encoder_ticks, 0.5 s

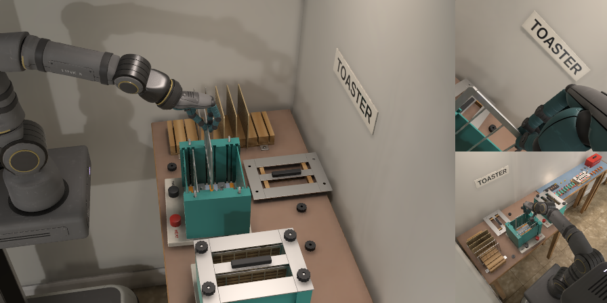R joints -9 -12 -26 112 16 32 -24, 484 -93 279, 23 3 -97, 97 -7 23, 0, tips 12 35 104, 18 43 106, 3 44 105. Torso joints 530. Base. Camera 367 -1020 1009, 13 75 -65, 99 -17 0
1946,1908,1753,3317,2225,2411,1779,0,12,35,104,18,43,106,3,44,105,530,0,0,2048

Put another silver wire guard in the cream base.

1953,1905,1772,3343,2196,2377,1792,0,20,75,74,14,10,83,4,29,95,530,0,0,2048
